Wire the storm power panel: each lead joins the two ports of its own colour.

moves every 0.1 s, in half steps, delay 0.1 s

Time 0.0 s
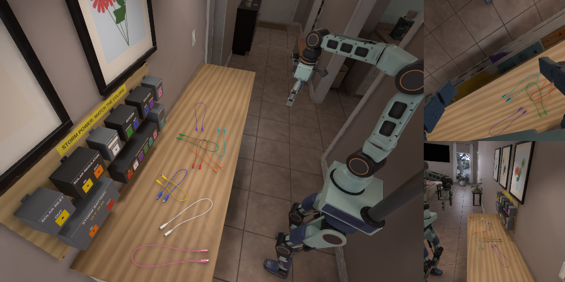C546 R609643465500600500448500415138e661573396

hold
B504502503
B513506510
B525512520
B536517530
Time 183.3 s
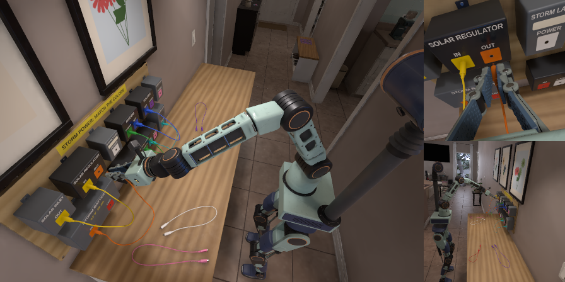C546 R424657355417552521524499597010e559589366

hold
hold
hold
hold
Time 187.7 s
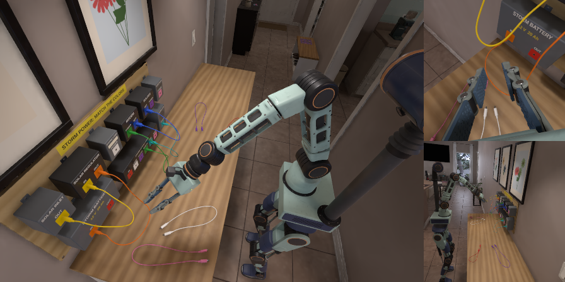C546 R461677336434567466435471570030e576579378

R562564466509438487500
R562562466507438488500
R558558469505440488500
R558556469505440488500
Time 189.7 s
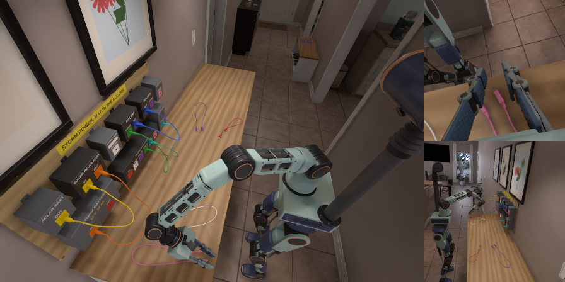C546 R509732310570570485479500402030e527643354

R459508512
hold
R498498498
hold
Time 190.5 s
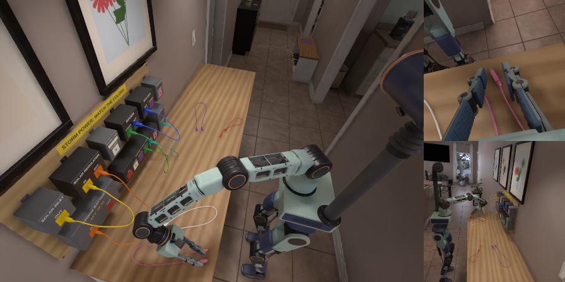C546 R501733312570570485479500402030e526650355

hold
R508514502502484500500
R514530503502472500500
R512542499500478500500
R506542502500490500500
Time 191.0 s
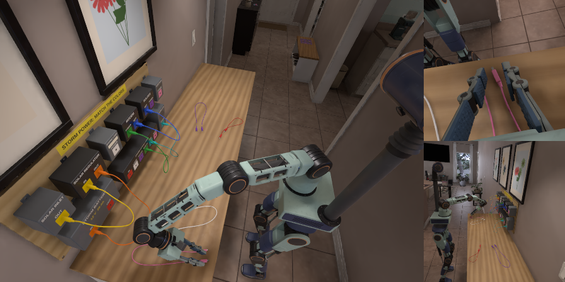C546 R503738312571570494491501400030e527657350

R502536502
R500526500
R500514500
hold
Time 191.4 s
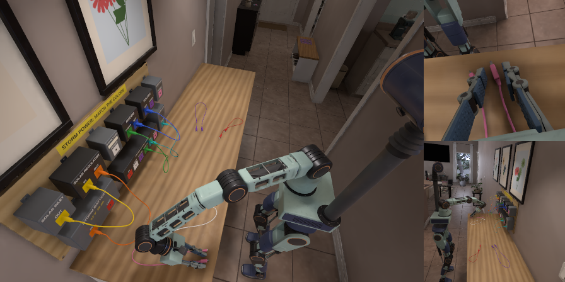C546 R504744312572570496494501400030e527662349

hold
R500504500500500500490
R500504500500500500490
R500504500500500500490
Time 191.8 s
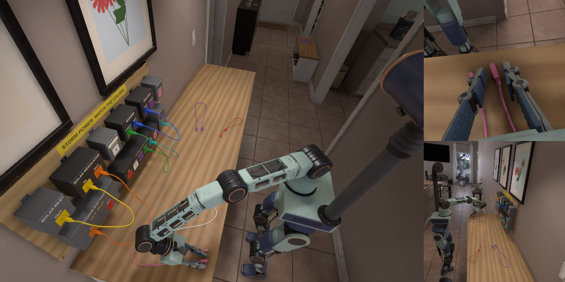C546 R504744312572569496494500400026e527663349

R500504498500500500490
R500504498500500500490
R500502500500500500493
R500502500500502500495
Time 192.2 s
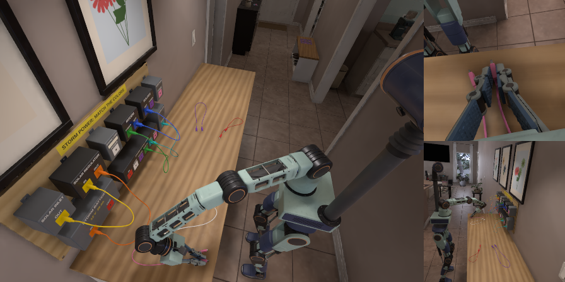C546 R504745312572569496494500400009e527663349

hold
hold
hold
hold
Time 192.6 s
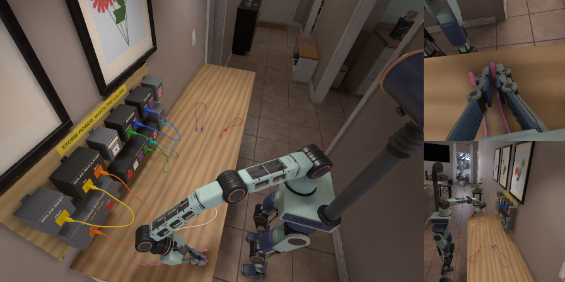C546 R504745312572569495493500400008e527663350

hold
R506472500
R512442501500502500500
R519432515502514494500
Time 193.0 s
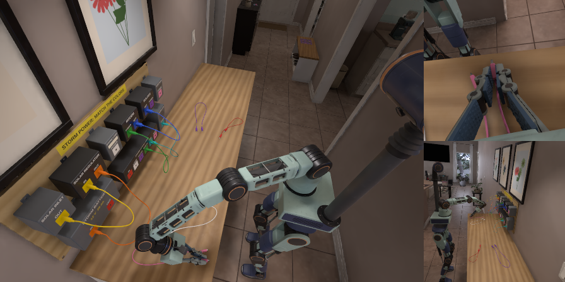C546 R505738312572569495493500400008e527654351

R528438530505526484500
R530442542507536476500
R533442550506542472500
R533442556506546470500
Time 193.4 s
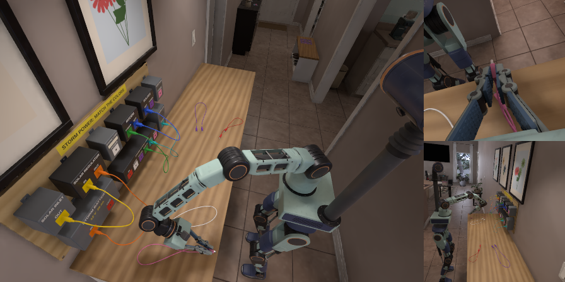C546 R512726321578559479468508405008e526639363

R531444558508546469500
R527450557506544472500
R523456557506544472500
R517460559504544470500
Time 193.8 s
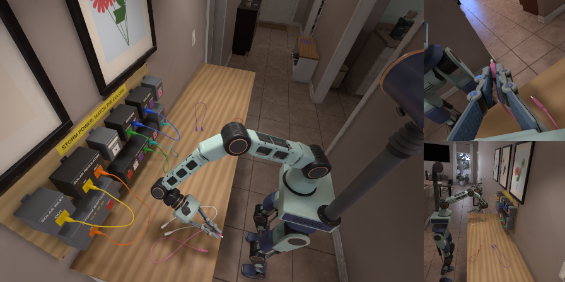C546 R518714333577544454441522423008e528626379

R513462559504546470500
R507468560502544472500
R503472560502544472500
R500474562502544472500
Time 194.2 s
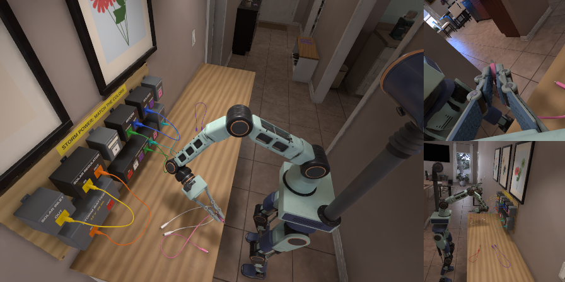C546 R520708345567531432426537444008e531622391

R498476562501544474500
R496478564500546472500
R494480566500546472500e523488551
R488482567498544472500
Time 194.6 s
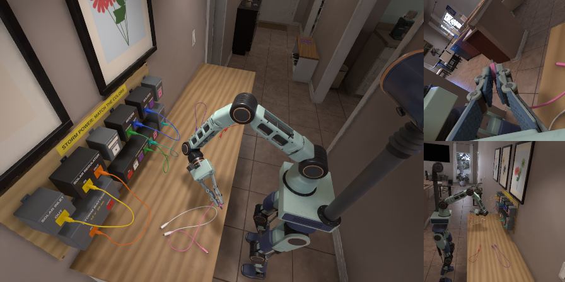C546 R519702361540518410421556476008e537617407

R484486567498544472500
R476490573496546472500
R470494576497546474500
R466498576495544474500
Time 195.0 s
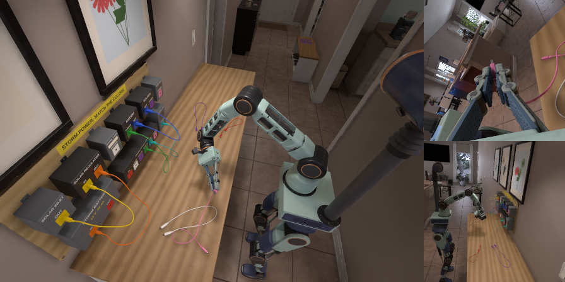C546 R514699377510511401430571501008e542617419

R459500580495546474500
R455504583493546474500e531512560
R451506585491546476500e533514560
R447508587491544476500
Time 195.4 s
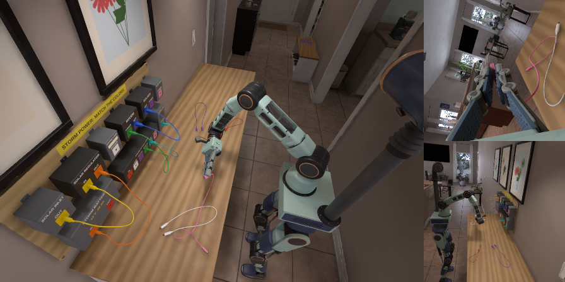C546 R504700395478506403449584517008e548620431

R445510585489542477500
R441512586487542479500
R439514590485542481500
R439516590485538483500
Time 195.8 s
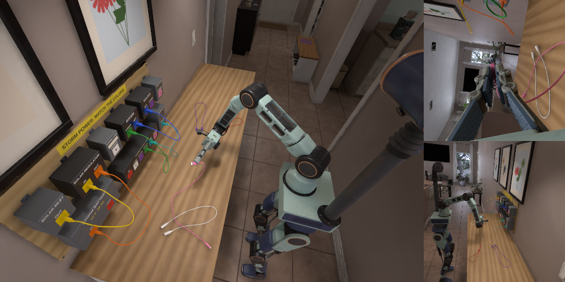C546 R491702414450503414470593521008e552626439

R433518592483538481500
R431518592481536483500
R431520592481536485500
R429520592481538485500
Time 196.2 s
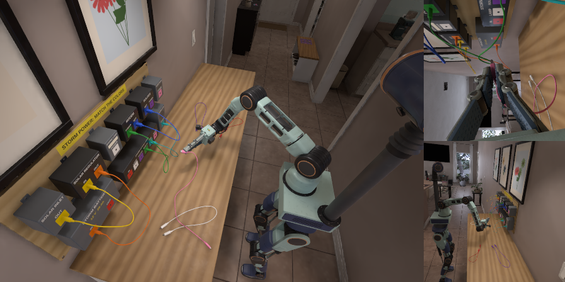C546 R478706432432500427485598514008e553632443

R429520590481536485500
R427518584483532487500e494532506
R424514570487526489500
R419508547494516492500
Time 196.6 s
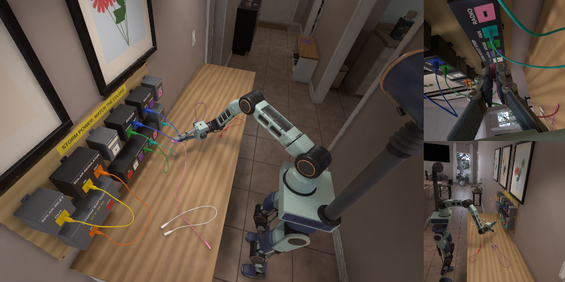C546 R461710454415499447499600501008e553643448

R421502529498508498500
R451500511
R482500499
hold
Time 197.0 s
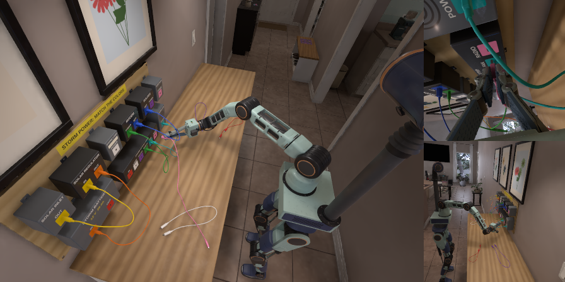C546 R450711458413499450499600500008e551648447

hold
hold
R500500500
R490500503
R472498506498500500500
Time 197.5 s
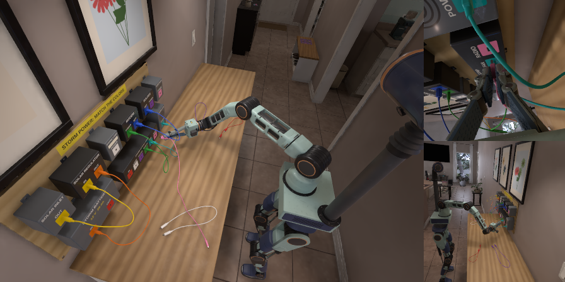C546 R450710458413500450499600500008e550649447

R466498506
R476498505
R486500505
R488500505
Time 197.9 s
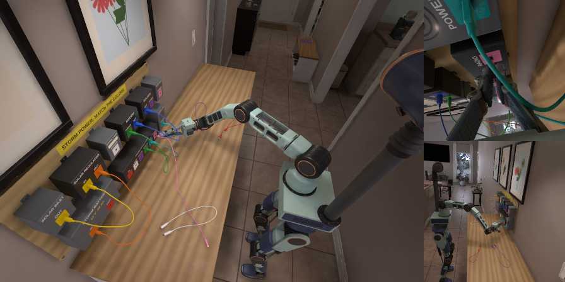C546 R444710459414499450499600499008e549653446

R488500503
R488500503
R486500503
R482500503
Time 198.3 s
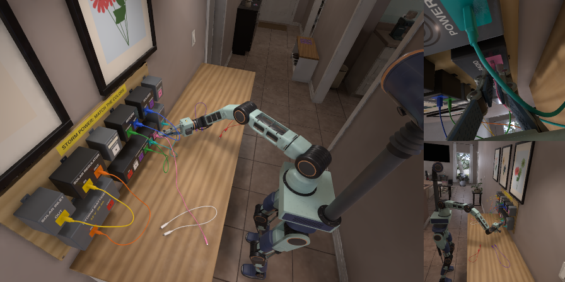C546 R442710459414499450499600499008e549655446

R480500505
R478500505
R478500503
hold
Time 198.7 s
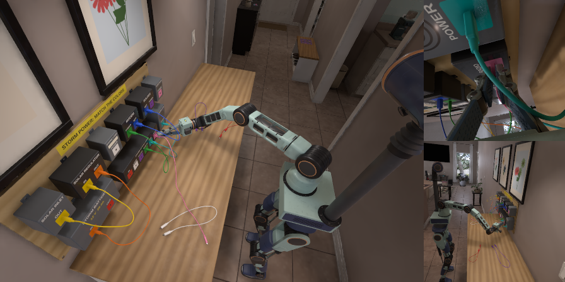C546 R441710460414499449500600499008e548658446

hold
R488500503
R498500500500502500522
R498500500500502500500
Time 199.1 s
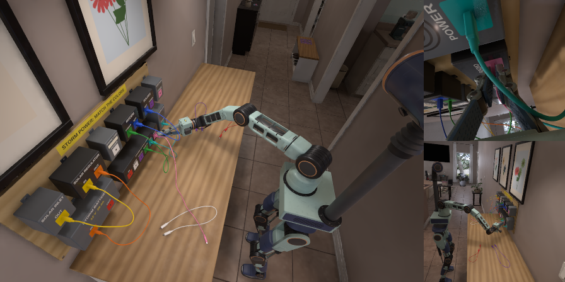C546 R441710460414499449500600499008e549657446

hold
R502500498
R502500500
hold
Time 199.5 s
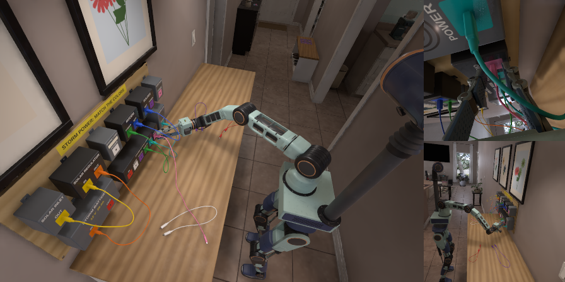C546 R441710460414499450500600499030e549656446

R504500502
R529500508e502486500
R555500513502500500520e515470511
R578500506502498502500e525462519
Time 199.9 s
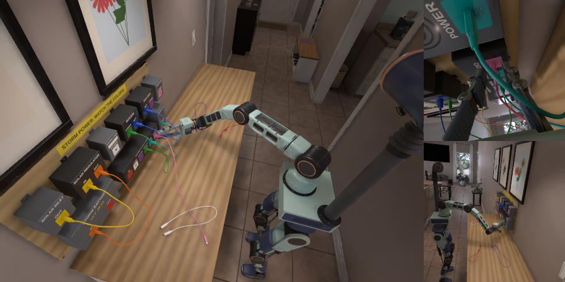C546 R445710461413499450500600499030e550652447

R596500491504492508500e529464518
R592506459513482515500e519482513
R578506429519472525500e506498504
R571508414524466531500e496510498
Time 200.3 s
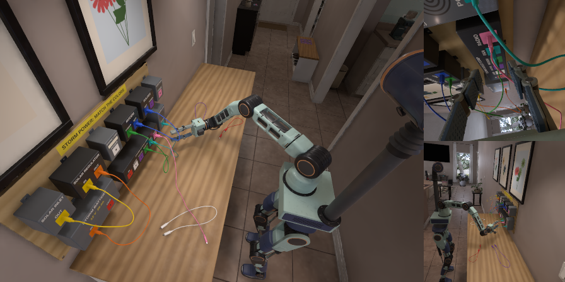C546 R464711456418496443491599506050e554647450

R571510408526464535500e494514498
R567510404526462535500e504510506
R563508402526462535500e511506511
R559508403526462533500e502494500
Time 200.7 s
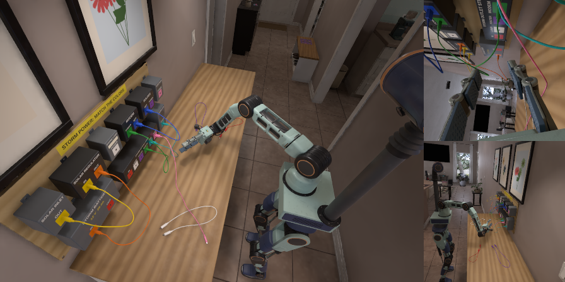C546 R477712438434491425467593518050e554648450

R556510397526462535500
R548512397526462535500
R546514393528462534500
R540512396528464532500
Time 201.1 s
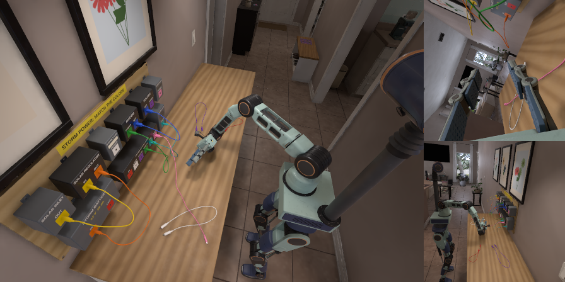C546 R491715413461495408437574522050e551644446

R536512394526464533500
R530514390526464533500
R526514388528464532500
R522514391528464532500
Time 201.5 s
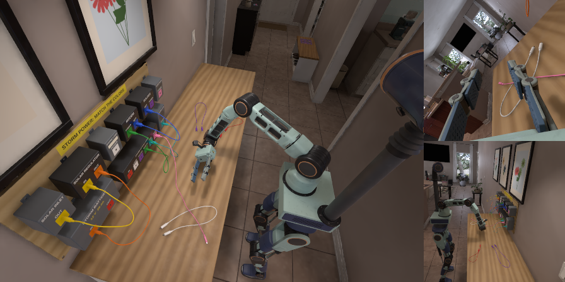C546 R498717393483505402418555517050e546638438

R520514391526464535500
R518514393526464533500
R518512393526466533500
R516514391528466532500
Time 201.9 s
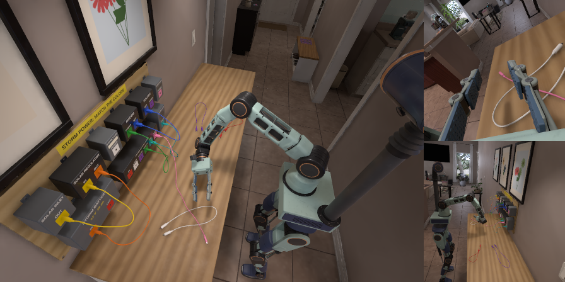C546 R503721366508526404404526499050e538625420

R514514391528466532500
R512518397526468531500
R509524411522472527500e492472422
R507542444513482517500e485502449
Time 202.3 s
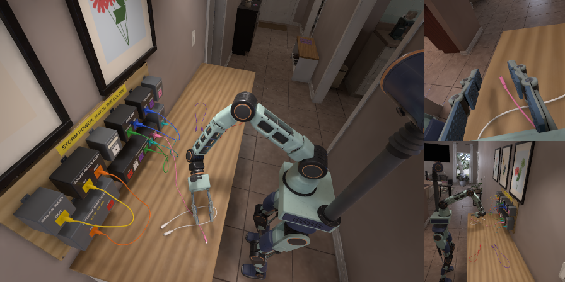C546 R506725342522548415403505477050e536617402

R505556474506492508500
R500540496
hold
R500500500
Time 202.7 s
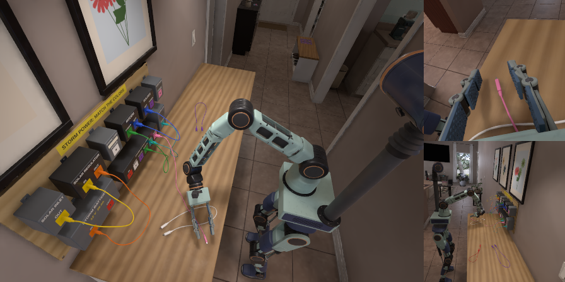C546 R507734337524553419404500471050e533621400

hold
hold
hold
R500498500
hold
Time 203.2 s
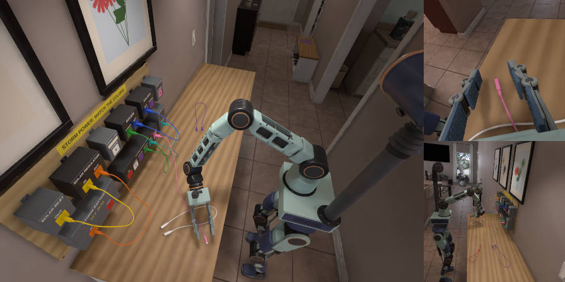C546 R507733337524553419404500472050e533621400

R500498500
hold
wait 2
R504522500500496500480
R508544500500492500500
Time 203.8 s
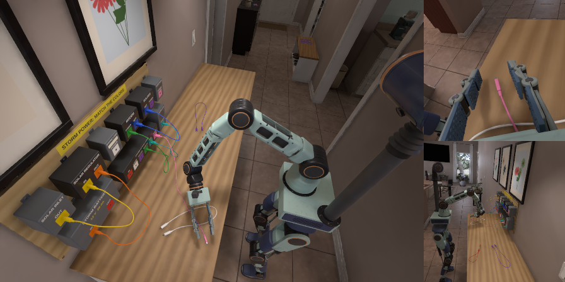C546 R507733337524553419404500471050e532622399

R506550500500494500500
R502540500
R502530500
R500522500
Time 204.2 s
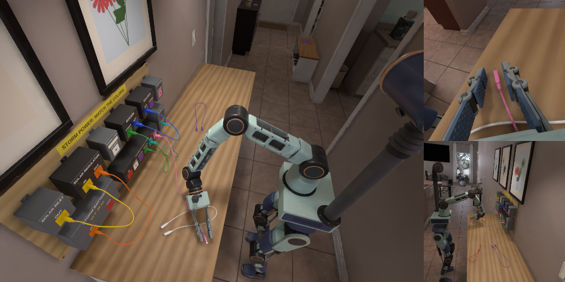C546 R508743337527553420405500468030e529630400

hold
R500504500
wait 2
R500504500500500502470
hold
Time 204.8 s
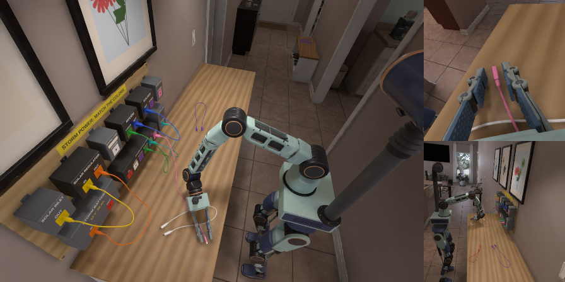C546 R508745337527553420405500468030e529631400

hold
hold
hold
hold
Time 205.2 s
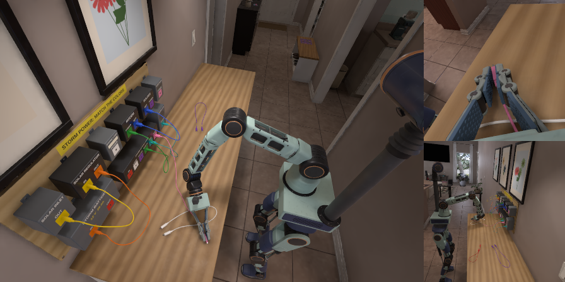C546 R508745337527553419405500468007e528631400

hold
hold
R494488506
R491460515
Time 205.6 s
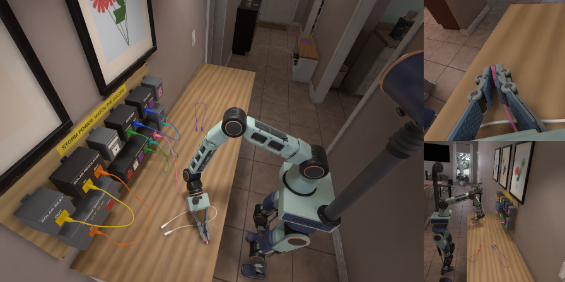C546 R508745337527553419405500468007e529631400

R488440533498506496500
R485440551493516488500
R480444569487526479500
R479448581480534473500
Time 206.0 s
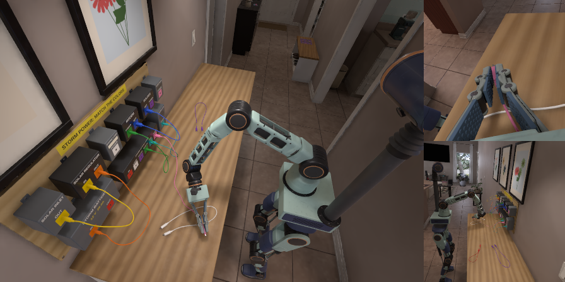C546 R505733345523549416403504476007e534623407

R475448592478540471500
R475450596478542471500
R475452592480540471500
R475452592480540471500
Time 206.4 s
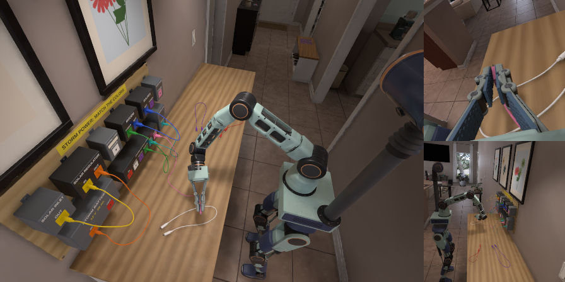C546 R499722365505533406403524504007e540624422

R475452592480540473500
R473450594478542471500
R475450594478542471500
R475452594480540471500
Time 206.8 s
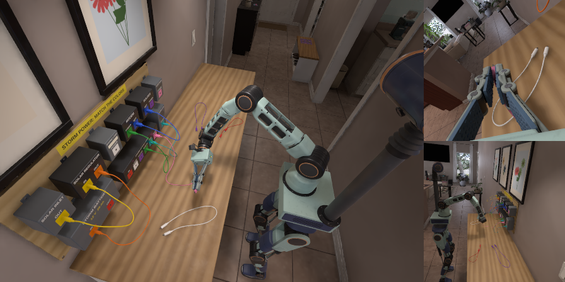C546 R494711386481520404416547527007e548622432

R475450596480540473500
R473450594479538475500
R475452594477536475500
R475452594477536477500e527486518
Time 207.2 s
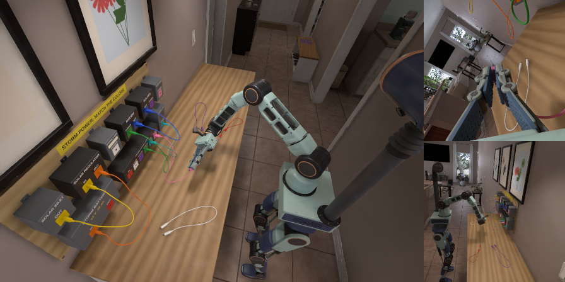C546 R488700407456512411438568540007e556619438

R473450596477534479500
R473448598475532481500
R474450600473532484500
R474450602473532485500
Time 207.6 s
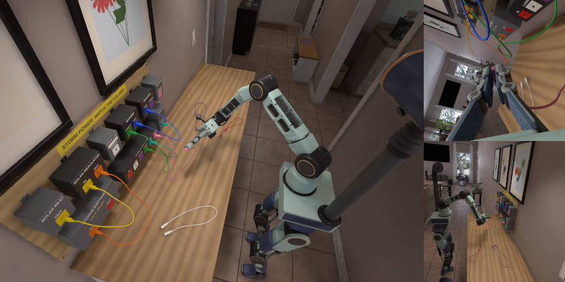C546 R482688429437505423460583538007e562616442

R474448602473532486500
R474448600473532486500
R474448600473532486500
R475450598473530486500
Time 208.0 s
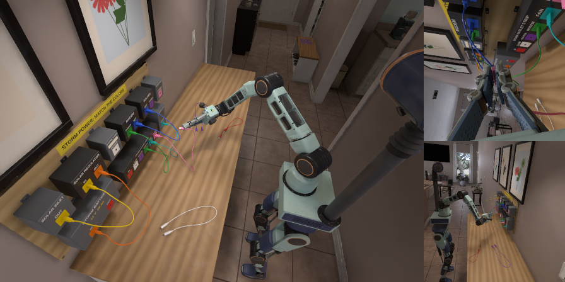C546 R477677451420499439478594527007e568614445

R474448602471530486500
R474448600473532485500
R469452594475530485500
R462462580479524487500e496496492
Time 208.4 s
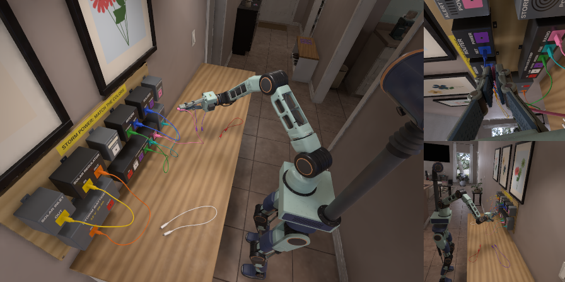C546 R471665474409498459494599510007e572612445

R448474565485518491500
R428488542492510496500
R437498522
R468504508500504500500
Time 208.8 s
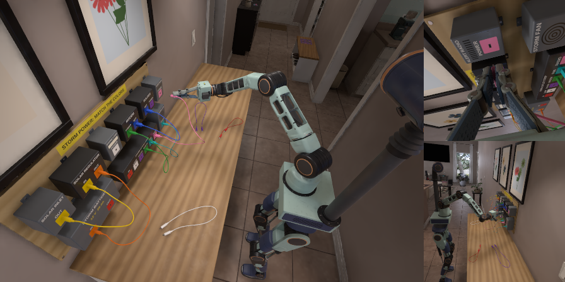C546 R459660486405500468500600500007e567617446

R492502498
hold
hold
hold
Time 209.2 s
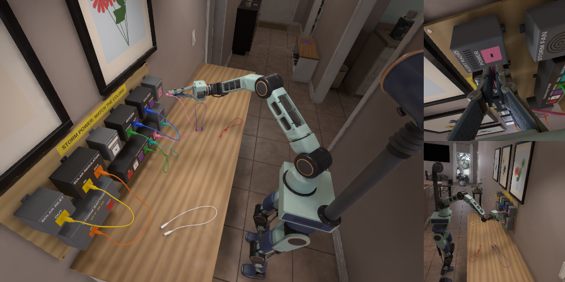C546 R456660486405500470500600500007e567617446

hold
hold
R500502500
hold
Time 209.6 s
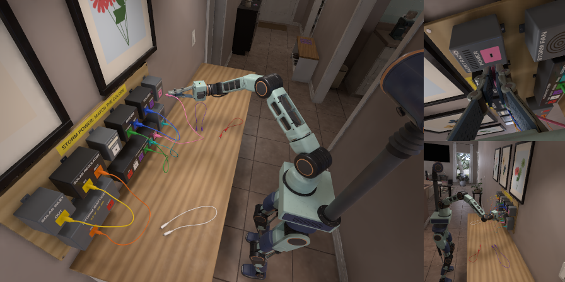C546 R456660486405500470500600500007e567617446

hold
hold
hold
hold
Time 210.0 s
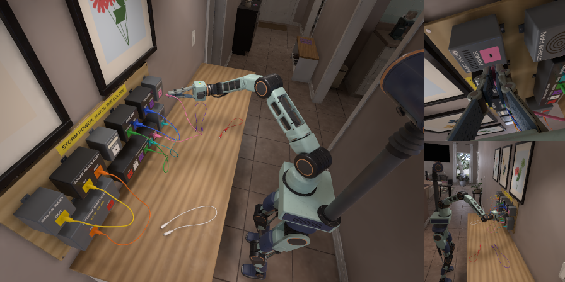C546 R456661486405500470500600500007e567617446

hold
hold
hold
hold
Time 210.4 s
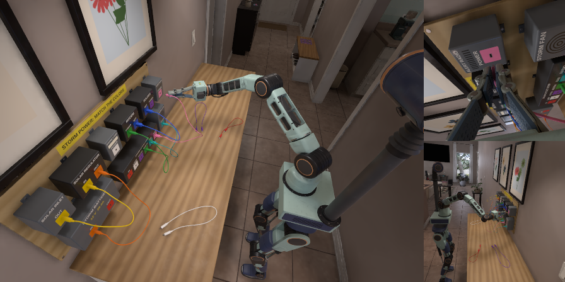C546 R456661486405500470500600500007e567617446

hold
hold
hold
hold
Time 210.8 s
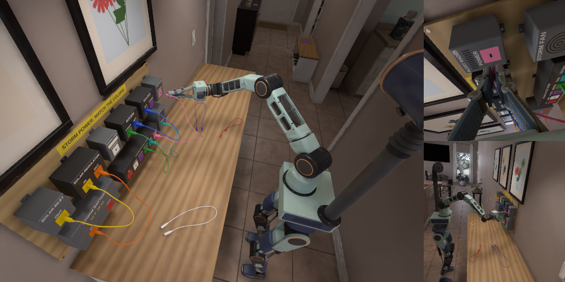C546 R456661486405500470500600500007e567617446

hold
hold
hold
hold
